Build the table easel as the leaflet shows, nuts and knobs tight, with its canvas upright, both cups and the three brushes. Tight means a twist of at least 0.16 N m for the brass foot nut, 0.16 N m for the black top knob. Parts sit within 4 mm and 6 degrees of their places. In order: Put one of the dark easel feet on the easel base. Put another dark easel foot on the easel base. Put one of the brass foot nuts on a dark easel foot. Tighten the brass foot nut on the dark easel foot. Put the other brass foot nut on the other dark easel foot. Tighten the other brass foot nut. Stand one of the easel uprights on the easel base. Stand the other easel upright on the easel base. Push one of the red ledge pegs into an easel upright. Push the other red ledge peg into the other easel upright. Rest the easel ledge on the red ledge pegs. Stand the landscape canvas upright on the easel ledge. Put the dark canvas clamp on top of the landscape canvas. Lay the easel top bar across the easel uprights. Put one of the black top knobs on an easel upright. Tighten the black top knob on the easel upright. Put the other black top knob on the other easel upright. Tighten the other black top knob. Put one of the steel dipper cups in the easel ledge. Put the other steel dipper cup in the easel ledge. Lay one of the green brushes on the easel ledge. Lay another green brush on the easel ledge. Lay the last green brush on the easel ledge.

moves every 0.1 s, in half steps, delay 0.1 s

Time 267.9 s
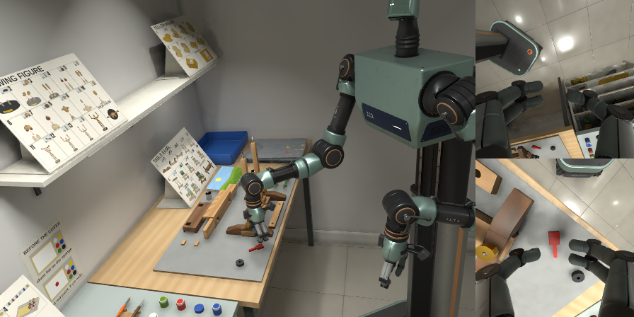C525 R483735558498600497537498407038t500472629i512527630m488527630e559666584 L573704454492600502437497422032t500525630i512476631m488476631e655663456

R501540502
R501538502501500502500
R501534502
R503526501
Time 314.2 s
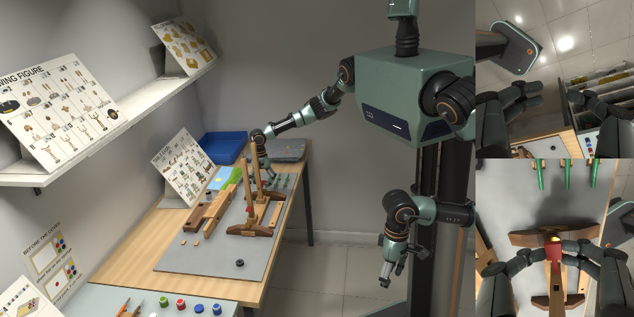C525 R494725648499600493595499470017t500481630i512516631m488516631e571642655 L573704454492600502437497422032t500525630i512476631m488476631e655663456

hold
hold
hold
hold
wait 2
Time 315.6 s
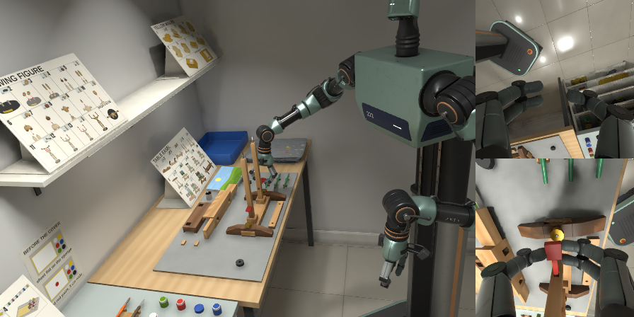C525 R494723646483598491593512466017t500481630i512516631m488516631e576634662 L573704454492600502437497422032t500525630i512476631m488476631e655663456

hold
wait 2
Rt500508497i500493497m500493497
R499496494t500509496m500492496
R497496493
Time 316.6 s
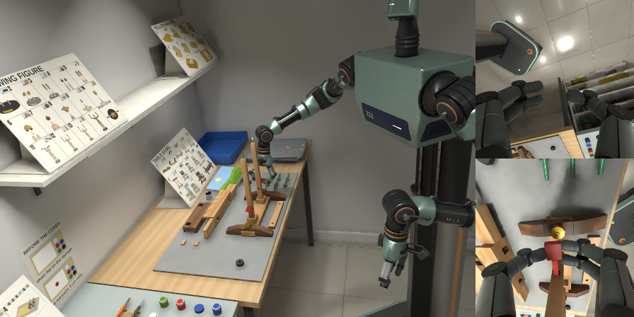C525 R493723645484598490594512467017t500482630i512515631m488516630e576635661 L573704454492600502437497422032t500525630i512476631m488476631e655663456

R501498497
R499498494t500506497
R499498492
R500496489
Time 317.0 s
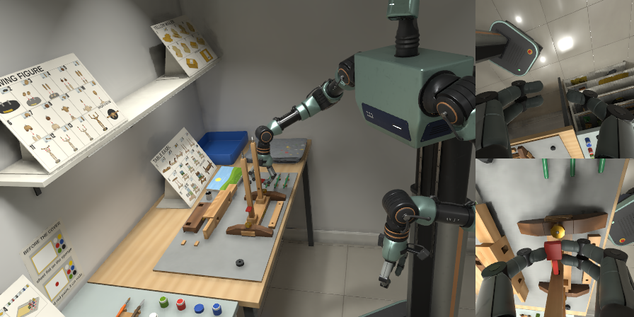C525 R493723644484598490594512467017t500481630i512515631m488516631e575636661 L573704454492600502437497422032t500525630i512476631m488476631e655663456

R499496487
R503498501t500507496i500494497m500494497
Rt500506497m500496498
Rt500507497i500493497
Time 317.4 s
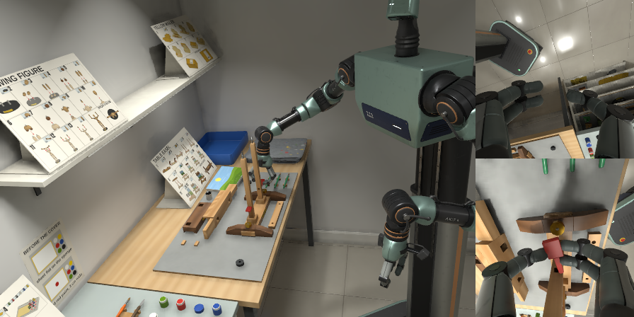C525 R493723644484598490594512467015t500482629i512515631m488513630e575637661 L573704454492600502437497422032t500525630i512476631m488476631e655663456

hold
hold
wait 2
Rm500496499
Ri500492496
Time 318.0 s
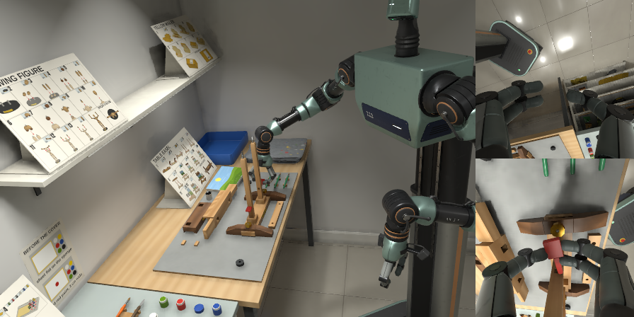C525 R493723644484598490594512467014t500483629i512515631m488513629e575636661 L573704454492600502437497422032t500525630i512476631m488476631e655663456

hold
hold
R504496505
R507496510
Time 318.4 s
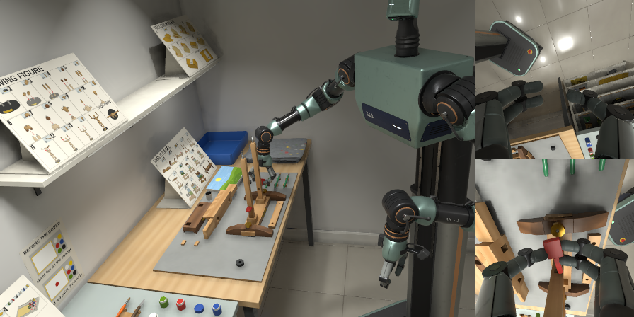C525 R493723644484598490594512467014t500483629i512515631m488513630e575636661 L573704454492600502437497422032t500525630i512476631m488476631e655663456

Rt500506497i500493497m500498499
R503498503t500505497
Ri500494497
hold
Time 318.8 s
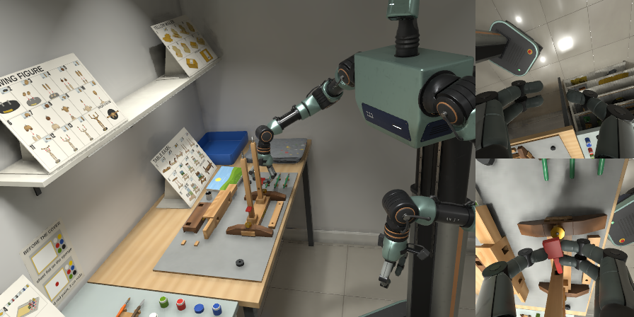C525 R493723646484598490594512467014t500483629i512515630m488513630e576635662 L573704454492600502437497422032t500525630i512476631m488476631e655663456

Rt500505498
hold
Rt500504498
hold
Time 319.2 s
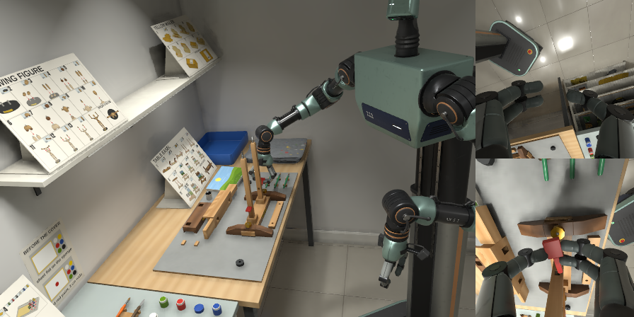C525 R493723646484598490594512467014t500483629i512515630m488513630e576635662 L573704454492600502437497422032t500525630i512476631m488476631e655663456

hold
R503510501502510495500
R503522503506520489500
R503534503507524486500
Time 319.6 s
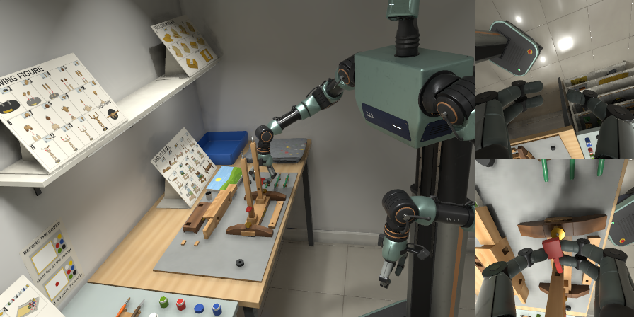C525 R493724646485598491593511465013t500483629i512514630m488513630e575636661 L573704454492600502437497422032t500525630i512476631m488476631e655663456

R503538503505522487500
R504534498503514492500
R502526495503506497500
R502514495
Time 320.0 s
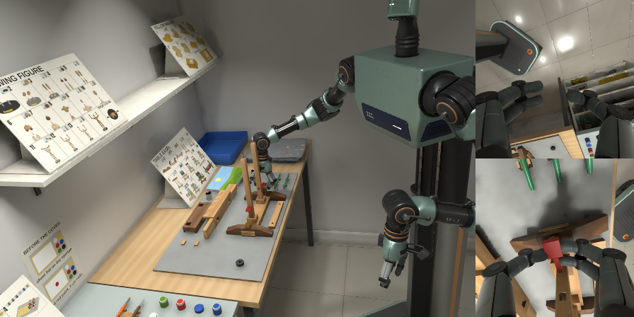C525 R494732646493600497587504451012t500483629i512513630m488513630e573647651 L573704454492600502437497422032t500525630i512476631m488476631e655663456

Rt500503499i500497499
Rt500501500i500499500m500499500
Rt500499500i500501500m500501500
Rt500498500i500502500m500502500
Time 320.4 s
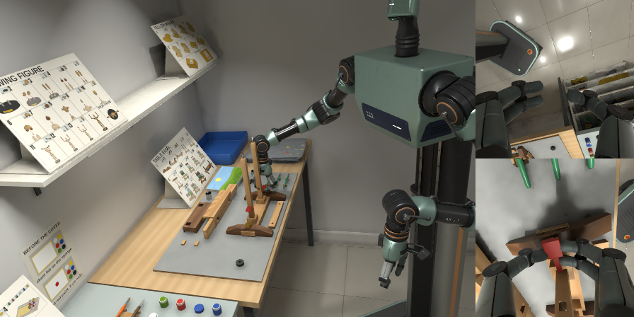C525 R494734646493600497587504451013t500483629i512514630m488513630e573648650 L573704454492600502437497422032t500525630i512476631m488476631e655663456

Rt500497500i500503500m500504500
Rt500496500i500503499m500505500
Rt500496500i500503499
Rt500498499i500503499m500503500
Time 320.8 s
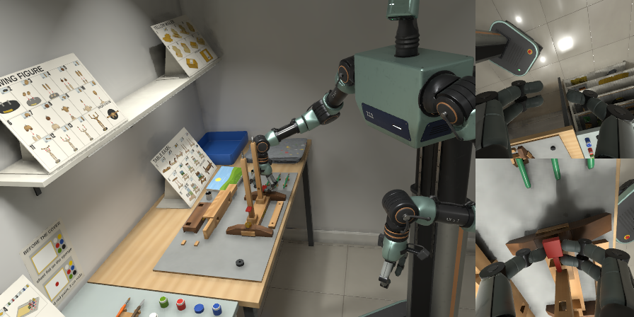C525 R494734646493600497587505451021t500479629i512517630m488517630e573648651 L573704454492600502437497422032t500525630i512476631m488476631e655663456

Ri500502500m500503500
Rt500501500i500502501
R503498501500498500500
R503498501497488497500
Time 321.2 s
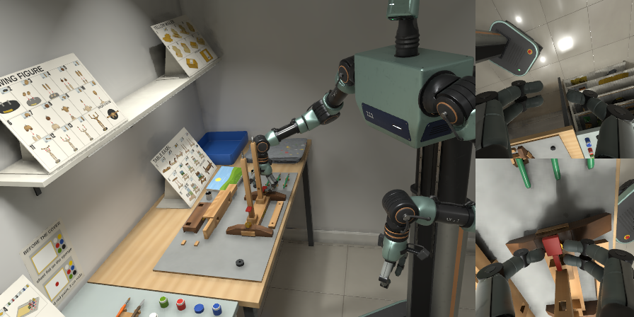C525 R494734646493600497587505451025t500478629i512520630m488520630e573648651 L573704454492600502437497422032t500525630i512476631m488476631e655663456

R502500504496480495500
R501502506495474493500
R502502504495474493500
R503500501498482494500
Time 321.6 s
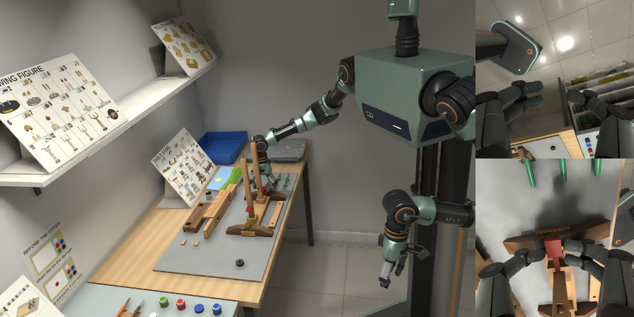C525 R494734647497600494593501462025t500478629i512520630m488521630e571648650 L573704454492600502437497422032t500525630i512476631m488476631e655663456

hold
hold
hold
Rt500506500i500495500m500495500
